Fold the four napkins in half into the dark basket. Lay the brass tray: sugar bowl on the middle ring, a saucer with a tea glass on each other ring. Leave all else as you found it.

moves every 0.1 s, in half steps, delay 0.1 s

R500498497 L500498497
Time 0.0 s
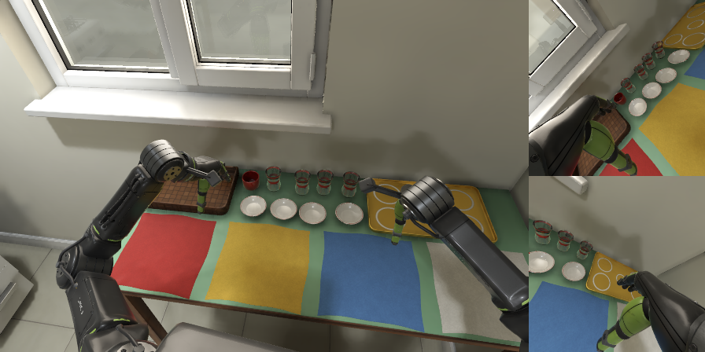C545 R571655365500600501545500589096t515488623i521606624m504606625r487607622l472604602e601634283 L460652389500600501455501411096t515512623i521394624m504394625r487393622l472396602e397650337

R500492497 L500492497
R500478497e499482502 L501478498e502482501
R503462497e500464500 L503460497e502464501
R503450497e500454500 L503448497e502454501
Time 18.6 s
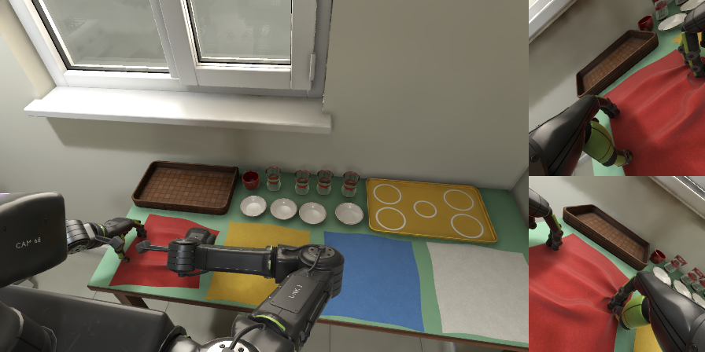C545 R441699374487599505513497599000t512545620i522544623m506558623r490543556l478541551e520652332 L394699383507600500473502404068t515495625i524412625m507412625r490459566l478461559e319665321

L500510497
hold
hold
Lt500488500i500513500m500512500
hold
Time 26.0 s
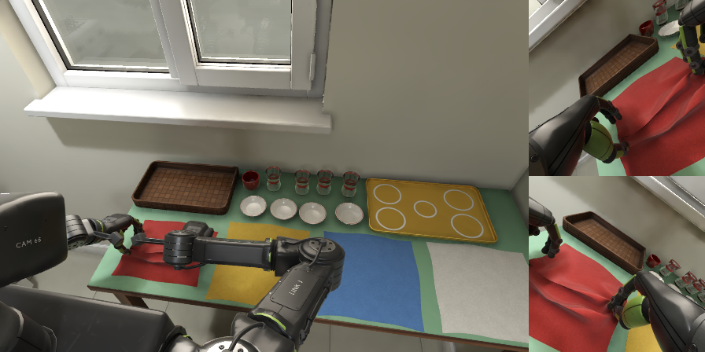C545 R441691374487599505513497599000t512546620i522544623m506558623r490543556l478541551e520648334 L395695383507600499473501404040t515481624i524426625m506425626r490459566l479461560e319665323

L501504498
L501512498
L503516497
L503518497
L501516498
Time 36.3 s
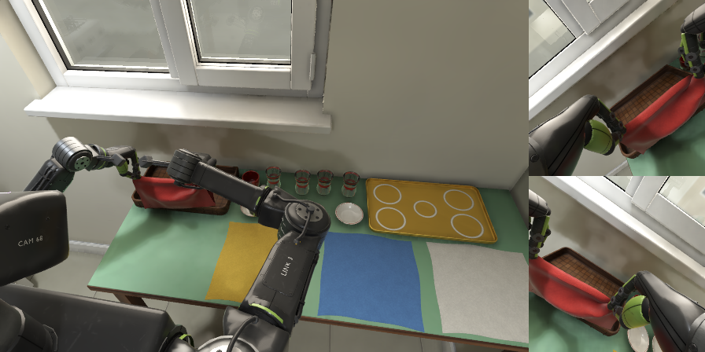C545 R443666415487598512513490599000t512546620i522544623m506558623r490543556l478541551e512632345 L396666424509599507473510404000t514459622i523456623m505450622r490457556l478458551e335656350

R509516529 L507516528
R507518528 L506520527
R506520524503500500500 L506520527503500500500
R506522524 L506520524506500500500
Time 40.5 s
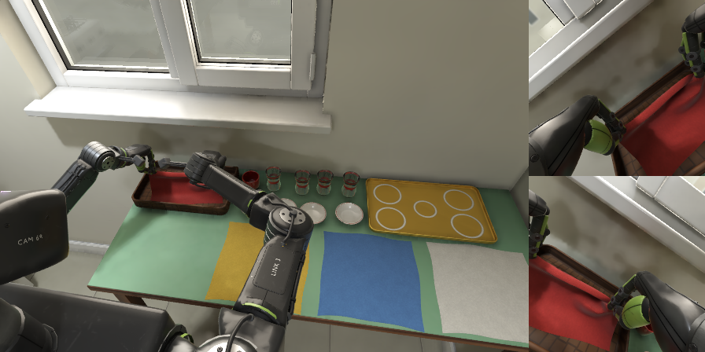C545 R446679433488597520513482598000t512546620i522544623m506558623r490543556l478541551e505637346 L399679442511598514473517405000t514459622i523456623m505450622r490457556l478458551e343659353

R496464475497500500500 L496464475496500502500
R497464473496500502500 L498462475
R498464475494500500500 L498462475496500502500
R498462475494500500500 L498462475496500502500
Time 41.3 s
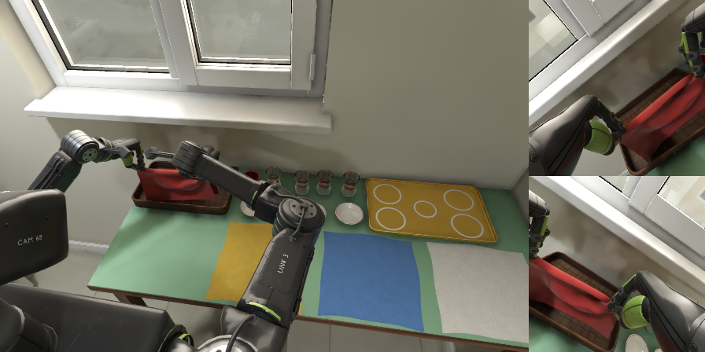C545 R444665422487598514513488598000t512546620i522544623m506558623r490543556l478541551e509630346 L397665431510599509473512404000t514459622i523456623m505450622r490457556l478458551e339654353

R495476466497500500500 L495476466
R495476463 L495476463
R495478461 L495478461
R495480461 L495480461
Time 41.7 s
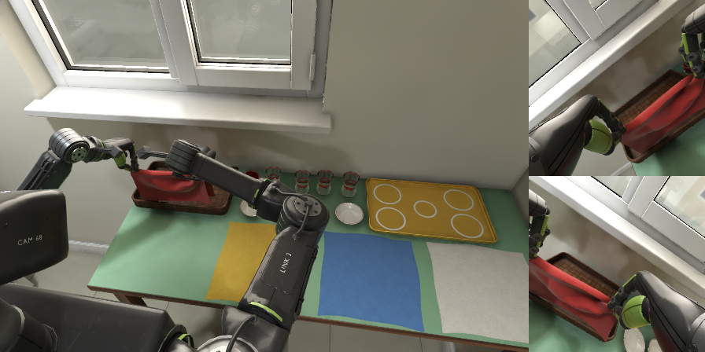C545 R443660415487598513513489599000t512546620i522544623m506558623r490543556l478541551e511628346 L395660424510599508473511404000t514459622i523456623m505450622r490457556l478458551e335653352

R495484461e504502498 L496484462
R495488463 L495488463
R495498463 L496496465
R495508466 L495506466
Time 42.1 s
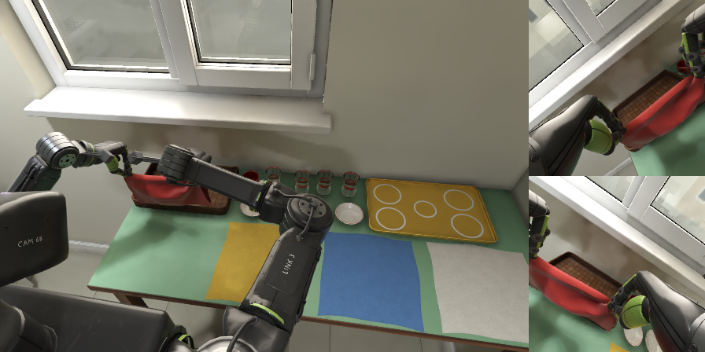C545 R441657407487598513513489599000t512546620i522544623m506558623r490543556l478541551e513628345 L394657416510599508473511404000t514459622i523456623m505450622r490457556l478458551e332653350

R497518470 L497516470
R499522477 L499522477
R501524487 L499524489
R501524498 L501522498
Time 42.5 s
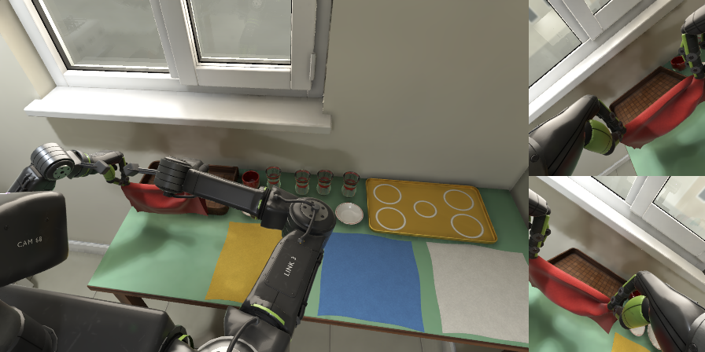C545 R440660401487598513513489599000t512546620i522544623m506558623r490543556l478541551e514630344 L393660410510599508474511404000t514459622i523456623m505450622r490457556l478458551e328655346

R503522508 L505520507
R505518512 L505520512
R507518517 L505518518
R505516518 L505516518
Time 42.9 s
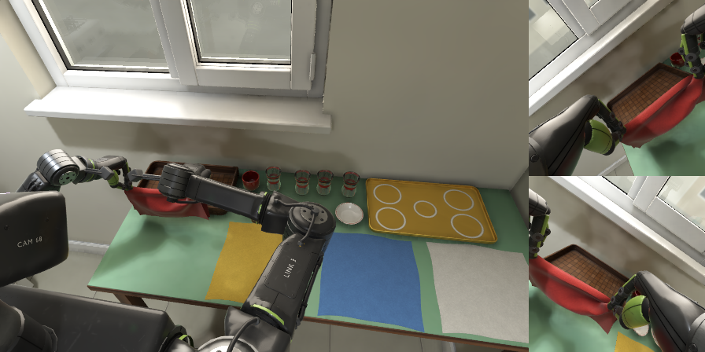C545 R441665403487598512513489599000t512546620i522544623m506558623r490543556l478541551e514632344 L393665412510599508473510404000t514459622i523456623m505450622r490457556l478458551e329657344

R504510511 L504508511
hold
R501498498
hold
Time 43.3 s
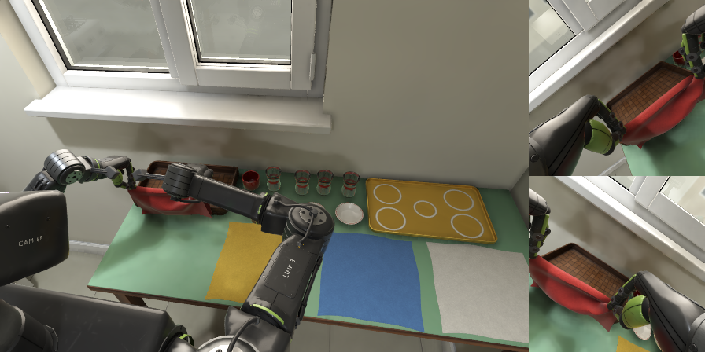C545 R441668406487598512513490599000t512546620i522544623m506558623r490543556l478541551e514633344 L394668415510599508473510404000t514459622i523456623m505450622r490457556l478458551e330658344

hold
hold
hold
hold
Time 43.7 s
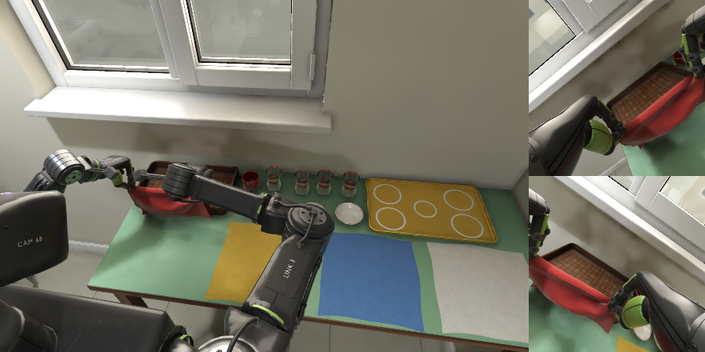C545 R441668406487598512513489599000t512546620i522544623m506558623r490543556l478541551e514633344 L394668415510599508473510404000t514459622i523456623m505450622r490457556l478458551e330658344

hold
hold
hold
hold
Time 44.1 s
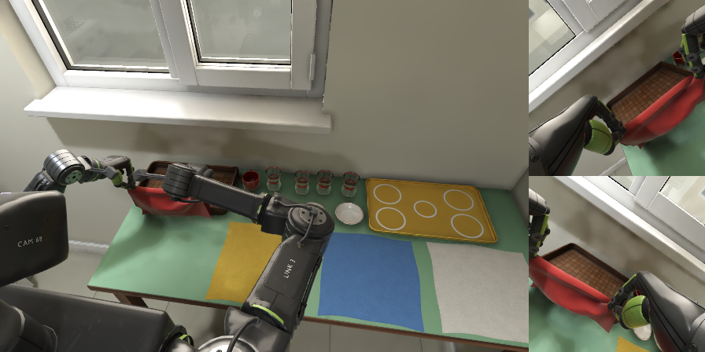C545 R441668406487598512513489599000t512546620i522544623m506558623r490543556l478541551e514633344 L394668415510599508473510404000t514459622i523456623m505450622r490457556l478458551e330658344

R503500505 L503500505
R505502515 L505504515
R505504518 L507504519
R506504521 L506504521
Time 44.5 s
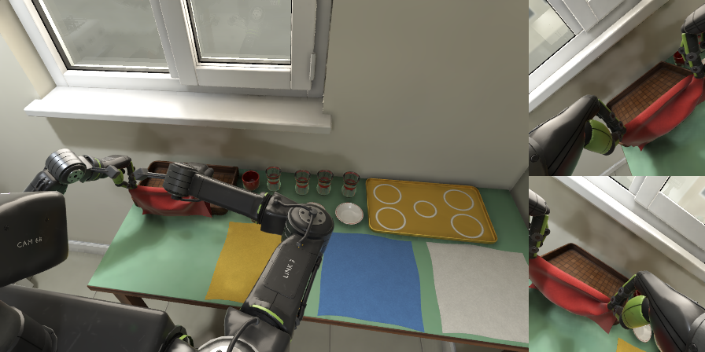C545 R442668408487598512513489599000t512546620i522544623m506558623r490543556l478541551e513633344 L394668416510599508473510404000t514459622i523456623m505450622r490457556l478458551e331658345

R506506521 L506506521
R507506522 L507506522
R506508524 L506506524
R506508527 L506508527
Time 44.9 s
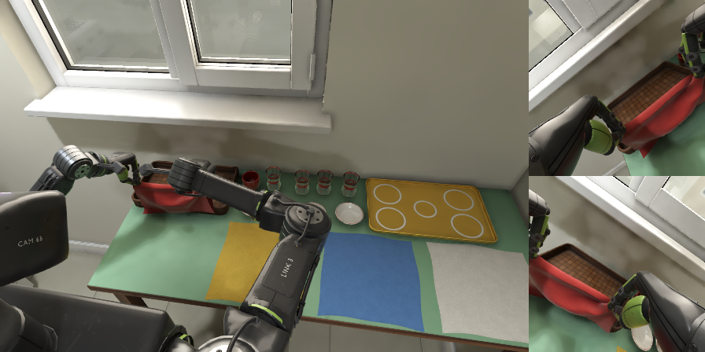C545 R443670413487598512513490599000t512546620i522544623m506558623r490543556l478541551e512633344 L395670422510599508473510404000t514459622i523456623m505450622r490457556l478458551e334658347

R506510527 L506510527
R507510525 L506510527
R507512525 L506510527502500501500
R506512527503500500500 L509512526503500500500
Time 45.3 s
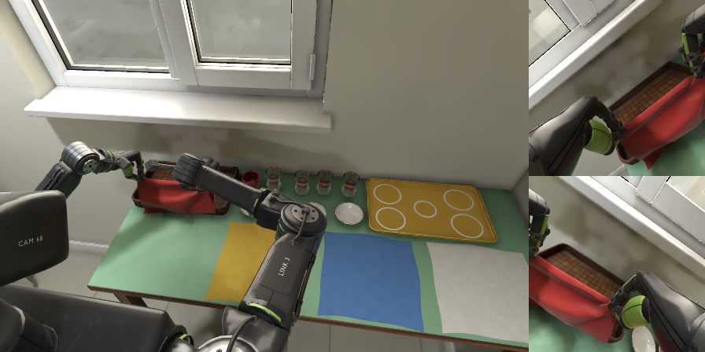C545 R444673419488598512513490599000t512546620i522544623m506558623r490543556l478541551e510634345 L396673428510599508473510404000t514459622i523456623m505450622r490457556l478458551e337658350

R507514528506500500500 L509514526506500500500
R507514528506500500500e486514501 L506516527506500500500
R506514527506500500500 L506516527504500498500
R506516527 L506516527504500498500
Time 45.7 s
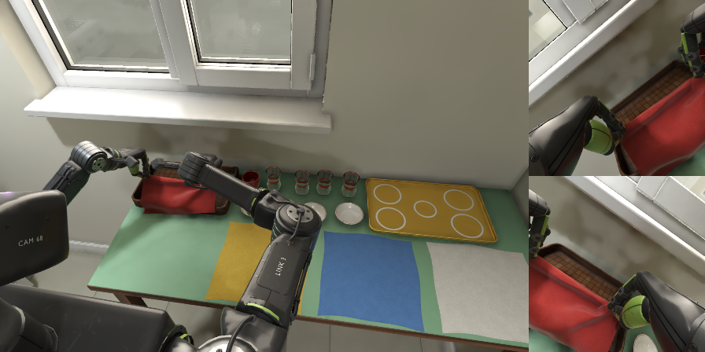C545 R445676426488598514513487598000t512546620i522544623m506558623r490543556l478541551e507635346 L398676435510599510473512404000t514459622i523457623m505450622r490457556l478458551e340659351

R509518526506502500500 L506516527506500500500
R507518525 L506518527
R506518524506500500500 L506518524504500498500
R506518524 L507518522504500498500
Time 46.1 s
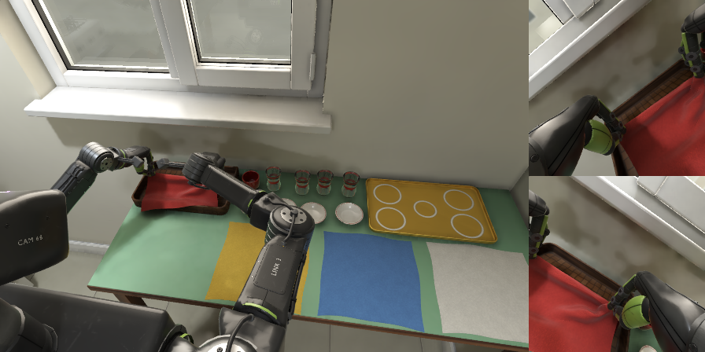C545 R446681432488598517513484598000t512546620i522544623m506558623r490543556l478541551e504637346 L399681441511599513473515405000t514459622i523457623m505450622r490457556l478458551e344659353

R507518522 L507518522
R507518522 L506518524
R507518522 L506518521
R504516520 L506516521
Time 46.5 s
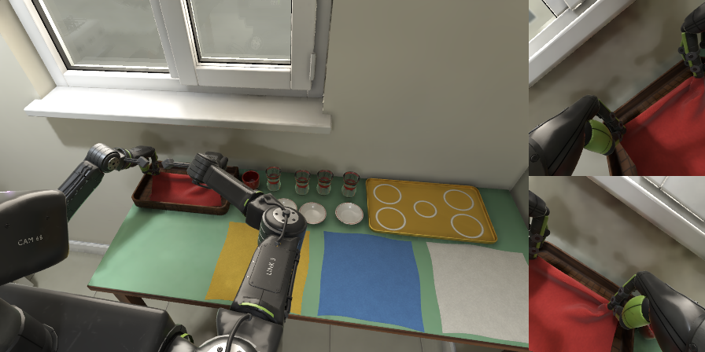C545 R447685438488598519513483598000t512546620i522544623m506558623r490543556l478541551e501638347 L400685447512598514473517405000t514459622i523457623m505450622r490457556l478458551e348660354

R505516518 L505516518
R505516518 L504516517
R505514515 L502516515
R504512514 L505514515
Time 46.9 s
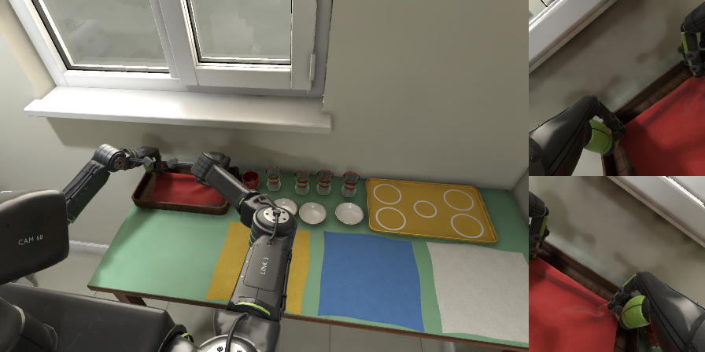C545 R448690443488598518513483598000t512546620i522544623m506558623r490543556l478541551e496639348 L401690452512598514473517405000t514459622i523457623m505450622r490457556l478458551e351659356

R505512512 L505512512
R505510510 L505510510
R502506504 L503506505
hold
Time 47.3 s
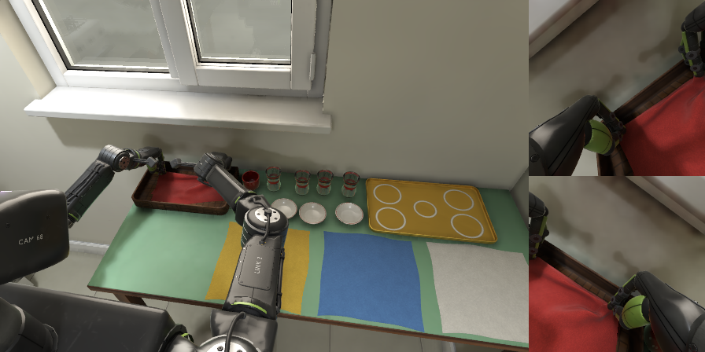C545 R449693446488598519513483598000t512546620i522544623m506558623r490543556l478541551e492639348 L401693455512598514473517405000t514459622i523457623m505450622r490457556l478458551e354659357

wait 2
R503496497
hold
R501494498
hold
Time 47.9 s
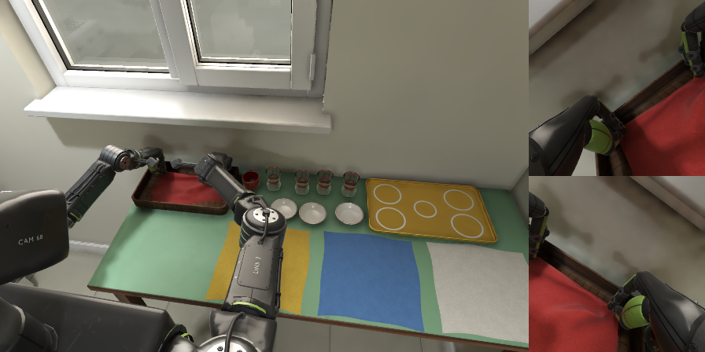C545 R449693447488598519513483598000t512546620i522544623m506558623r490543556l478541551e491640348 L402693456512598514473517405000t514459622i523457623m505450622r490457556l478458551e355659358

hold
hold
Rt505514493i497492496m500493497r500499501l500500501 Lt504481492i497508496m500506497r500500501l500500501
R501496496t504502499i500503500m500499499r500499502l500500503 L501496496t503493498i501495501m500497500r500501504l500500503
Rt503487503i502514502m501505501r500499505l501498507 Lt502508502i502484502m501488503r500502508l501502506
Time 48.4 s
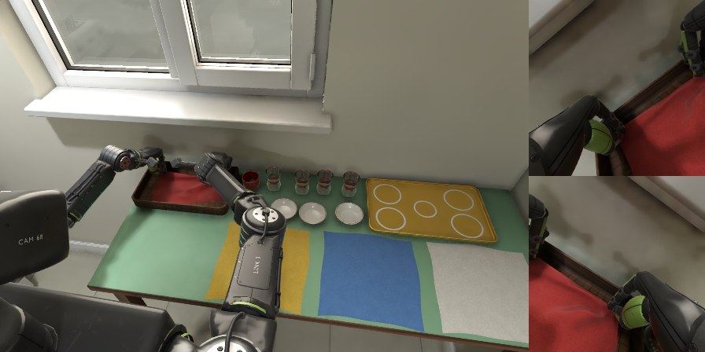C545 R449693447488598519513483598000t512546620i523544623m506558623r490543556l478541551e491639348 L401693456512598514473517405000t513459622i521455624m506450622r490457556l478458551e355659358

Rt502482504i502519502m501507502r500498506l500498504 Lt502513503i503481501m501485503r500502505l501502507
Rt502480504i501518501m501508502r500499504l500499502 Lt501515503i502484501m501487503
Rt501490502m500504501l500500502 Lt500508501i500491500m500494501r500500502l500501503
Rt500498501i499504500r500500502 Li500497500
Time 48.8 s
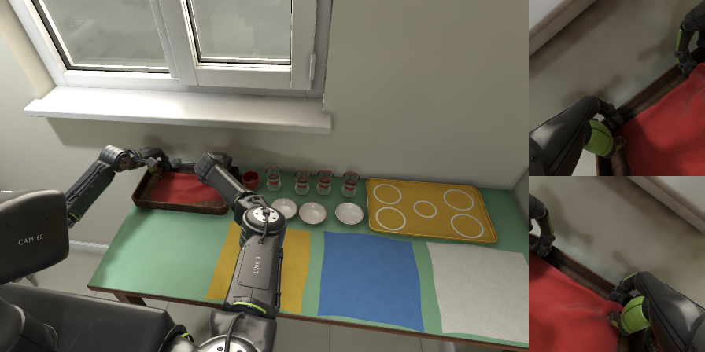C545 R449693447488598519513483598022t515528624i524564625m507566625r490541562l478539556e491639348 L401693455512598514473517405021t515471624i524436626m507434626r490460562l479460558e355659357

Rt500501500 Lr500500502
R501498496r500500502l500500502 Lm500501500r500500502
R502496494r500500502 L501496496
R501496493
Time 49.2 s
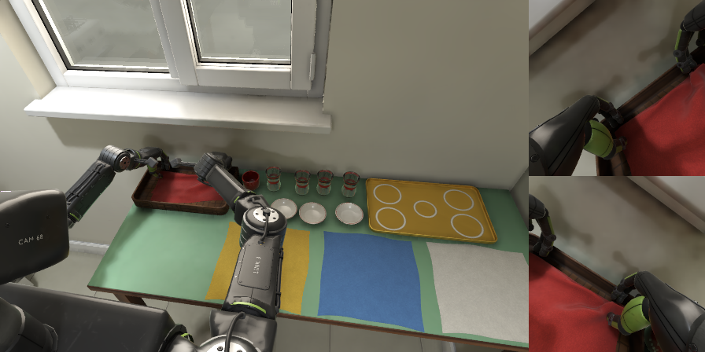C545 R449693447488598519513483598023t515528624i523566625m506566625r490541564l478539559e491639348 L401693455512598514473517405023t515472624i524434625m506434626r490460565l478461559e355659357

Rr500499501l501500500 L500496494
R501496496
R502496494 L501496496
hold
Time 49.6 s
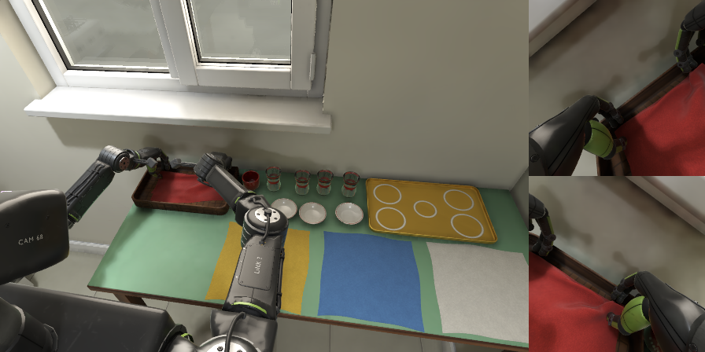C545 R449693446488598519513483598023t515528624i523566625m506566625r490540566l479539559e492639348 L401693455511598514473517405023t515472624i524434625m506434626r490460565l478461559e354659357

R501498496 L501496496
hold
hold
hold
R501488496 L501486496
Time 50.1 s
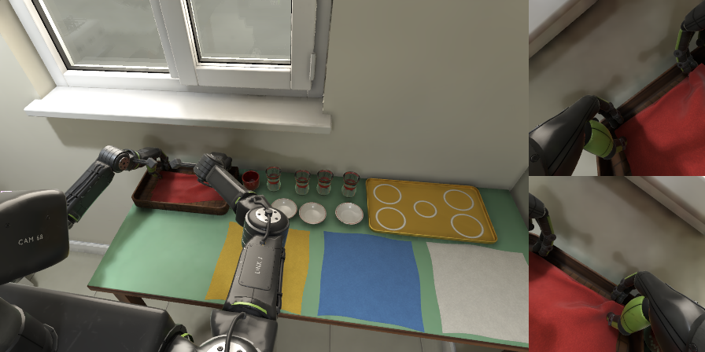C545 R449693446488598519513483598023t515528624i523566625m506566625r490540566l479539559e492639348 L401693455512598514473517405023t515472624i524434625m506434626r490460565l478461559e354659357

R502476494 L502476494
R502468491 L501468493
R501464490 L498464490
R502462486 L498460487
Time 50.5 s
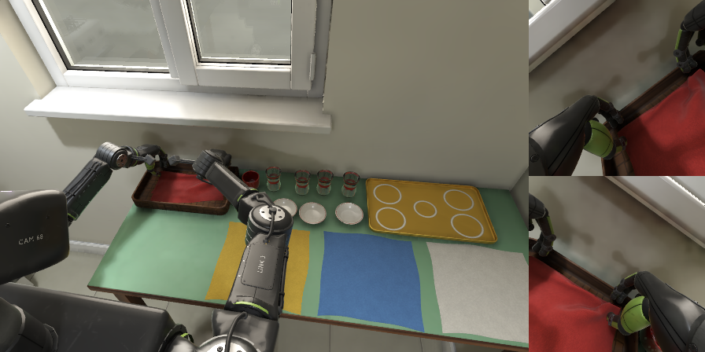C545 R449688445488598519513483598023t515528624i523566625m506566625r490540566l479539559e494638348 L401688454512598515473517405023t515472624i524434625m506434626r490460565l478461559e353658357

R502462483 L499460486
R502462480497498500500 L500460482497500500500
R503462479493498499500 L500460479494500500500e488482508
R502462473493498499500 L498460475492500501500
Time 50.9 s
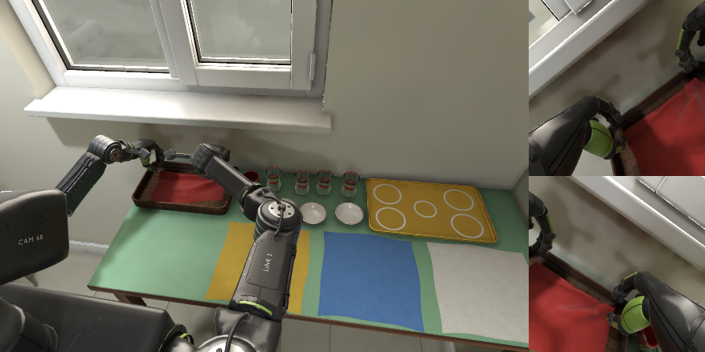C545 R449680441488598517512484598023t515528624i523566625m506566625r490540566l479539559e499635348 L401680450512598513473516405023t515472624i524434625m506434626r490460565l478461559e350657357

R504462469493498499500 L498462469492500501500
R503464466493498499500e520492496 L501464466494500500500
R503466463493500499500 L500466463494500500500
R503472460493498499500 L500470460493500499500
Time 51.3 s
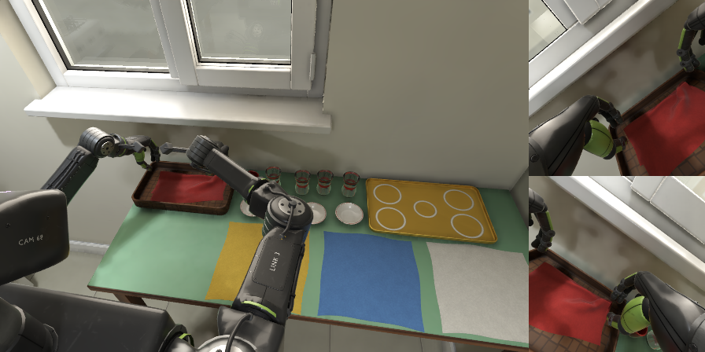C545 R449672435489599512511489599023t515528624i523566625m506566625r490540566l479539559e504631348 L400673444511599508473511404023t515472624i524434625m506434626r490460565l478461559e347654358

R505472461496498499500 L499472462494500500500
R505476461496498499500 L500476463494500500500
R505480464494500500500 L502480464494502500500
R504484469494500500500 L501484469
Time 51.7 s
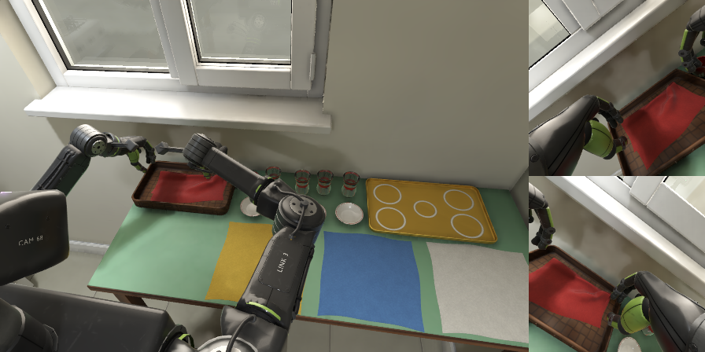C545 R450667426490599509510492599023t515528624i523566625m506566625r490540566l479539559e509629347 L400667436511599504473507404023t515472624i524434625m506434626r490460565l478461559e344654357

R502488473 L501488474497500500500
R502494483 L500492484
hold
hold
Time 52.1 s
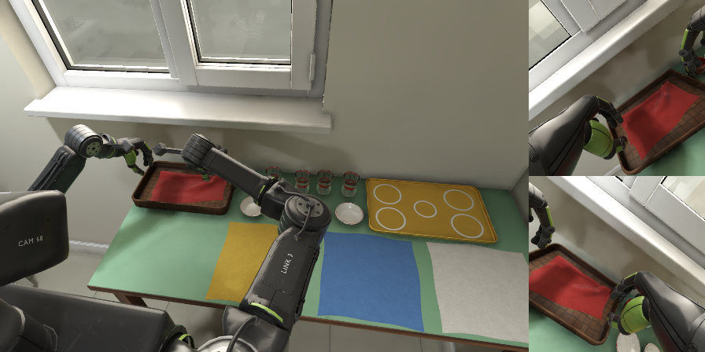C545 R450665422490599507510494599023t515528624i523566625m506566625r490540566l479539559e512628346 L400666431511599502473505404023t515472624i524434625m506434626r490460565l478461559e342654356

R501498498
L503498497
hold
hold
L503498497
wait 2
L503496497
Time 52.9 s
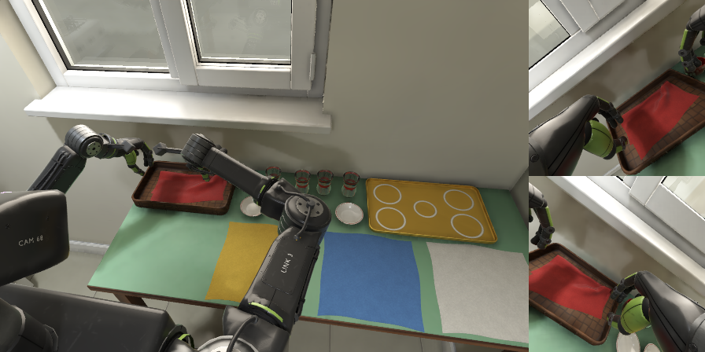C545 R450665422490599507510495599023t515528624i523566625m506566625r490540566l479539559e512628346 L400666431511599502473505404023t515472624i524434625m506434626r490460565l478461559e342654356

hold
L502498494t500512500i500488500m500488500
L502502489499498502500t500524500i500477500m500477500
L500506484497498503500t500528500i500472500m500477500
L500508482497498503500m500481499
L500510479497498503500
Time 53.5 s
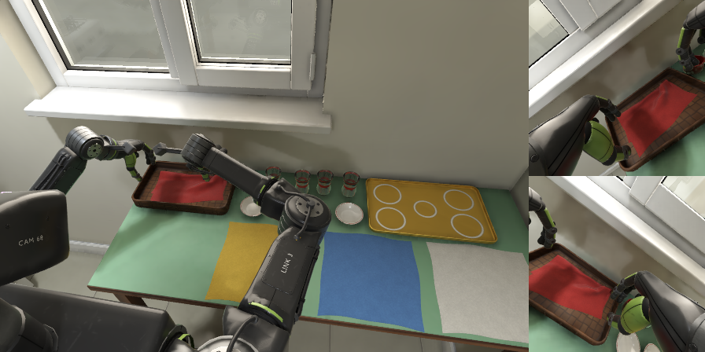C545 R450665422490599507510495599023t515528624i523566625m506566625r490540566l479539559e512628346 L400667430510599501474504404064t515493625i524413626m506415626r490460565l478461559e342654355

L500512476496498505500
L500516476498496506500m500498500
L501518477498496506500
L503518476495496506500
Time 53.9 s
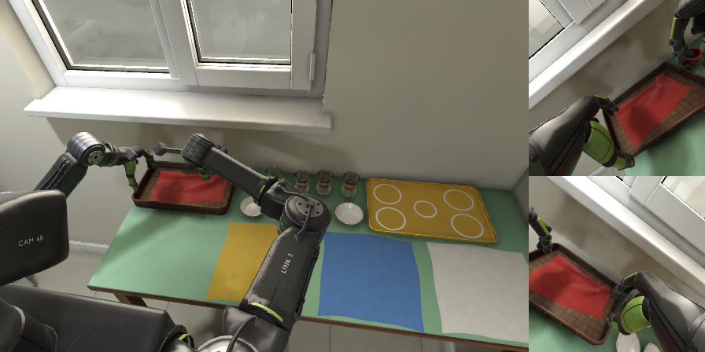C545 R450665422490599507510495599023t515528624i523566625m506566625r490540566l479539559e512628346 L400670425507600499476501403083t515503624i524404626m506405625r490460565l478461559e341656354

L501520474495496506500
L501522477495496506500
L500524479495496506500
L502524480496498507500
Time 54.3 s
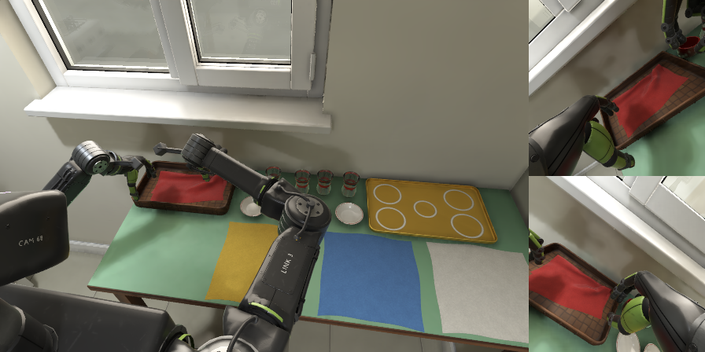C545 R450665422490599507510495599023t515528624i523566625m506566625r490540566l479539559e512628346 L399675420503600496479497402084t515503624i524404626m506404625r490460565l478461559e340658352

L500526482496498507500
L499526483
L499528483499498502500
L499530486
